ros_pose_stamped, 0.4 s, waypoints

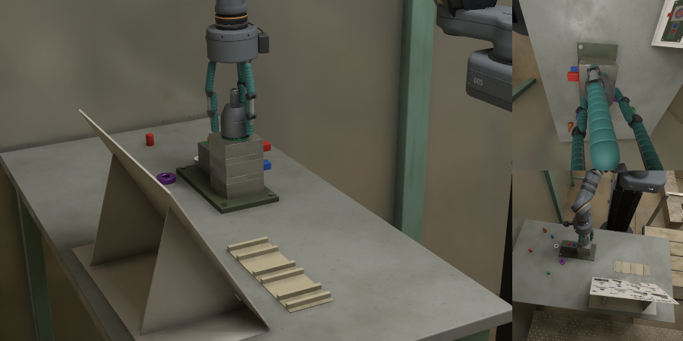R 558 -282 157, -1 1 -100, 70 72 0, 68. Camera 1237 1213 719, -40 -83 -38, -90 44 -2
pose: {position: {x: 0.5577, y: -0.2819, z: 0.1572}, orientation: {x: -0.376, y: -0.926, z: -0.002, w: 0.004}}
gripper: {position: 0.0683}

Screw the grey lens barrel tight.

pose: {position: {x: 0.5577, y: -0.2818, z: 0.1576}, orientation: {x: -0.389, y: -0.921, z: -0.002, w: 0.004}}
gripper: {position: 0.0283}
